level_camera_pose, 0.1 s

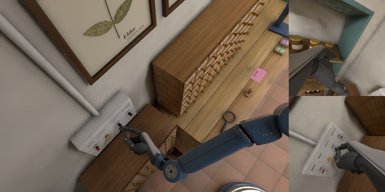R -214 815 158, -98 17 -5, 2 34 94, 0, tips 47 111 134, 45 151 174, 8 57 91, -14 53 83, -32 53 77. L -44 516 -226, -65 60 46, 58 0 81, 136, tips 21 15 175, 30 -148 177, 6 -149 178, -18 -150 173, -40 -147 146. Camera 1255, -11 89 45, 99 13 0
R447704290402517495502534594000t500500500i500500500m500500500r500500500l500500500 L489629194435560546558500581136t500500500i500500500m500500500r500500500l500500500

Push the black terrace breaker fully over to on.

R452705284402520496501528596000t500501500i514491501 L489629193435560546558500581136
